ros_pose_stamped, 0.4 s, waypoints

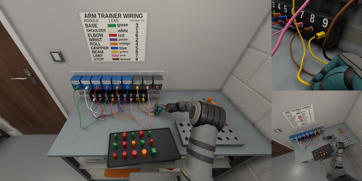R 538 11 20, -19 54 -82, 95 33 0, 0, tips 12 34 106, 14 43 105, 5 37 53. Base. Camera 25 158 667, 77 -1 -63, -1 -100 0
pose: {position: {x: 0.5379, y: 0.0109, z: 0.0203}, orientation: {x: -0.554, y: -0.777, z: -0.171, w: 0.243}}
gripper: {position: 0.0000}
thumb: {thumb_x: 0.0117, thumb_y: 0.0340, thumb_z: 0.1057}
index: {index_x: 0.0141, index_y: 0.0426, index_z: 0.1053}
middle: {middle_x: 0.0053, middle_y: 0.0375, middle_z: 0.0528}
base: {forward: 0.0000, left: 0.0000, turn_left: 0.000}

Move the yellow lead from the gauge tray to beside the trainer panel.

pose: {position: {x: 0.6232, y: -0.0022, z: 0.0142}, orientation: {x: -0.613, y: -0.706, z: -0.232, w: 0.267}}
thumb: {thumb_x: 0.0144, thumb_y: 0.0498, thumb_z: 0.1006}
index: {index_x: 0.0168, index_y: 0.0286, index_z: 0.0998}
middle: {middle_x: 0.0053, middle_y: 0.0375, middle_z: 0.0527}
base: {forward: 0.0000, left: -0.0002, turn_left: 0.000}
